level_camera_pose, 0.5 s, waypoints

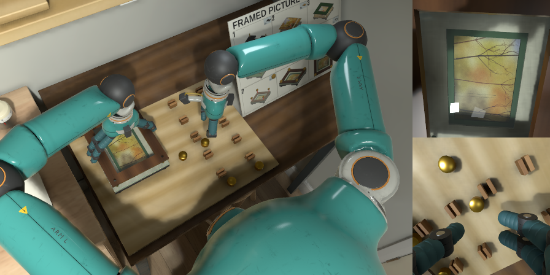R 88 819 491, 0 100 0, -7 0 100, 34, tips 0 -26 146, 12 25 147, -12 26 147. L -136 855 444, -5 100 1, 84 3 54, 126, tips 0 88 137, 12 -87 139, -12 -87 138. Base. Camera 1728, 9 87 48, 100 -10 0
R522705373500600500493500600034t500500500i500500500m500500500 L466714361495600501584503554126t500500500i500500500m500500500 B500500500

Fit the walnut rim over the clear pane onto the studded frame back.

Rm500499500 L467716361498600502584501554126t500490506i500508504m500508504
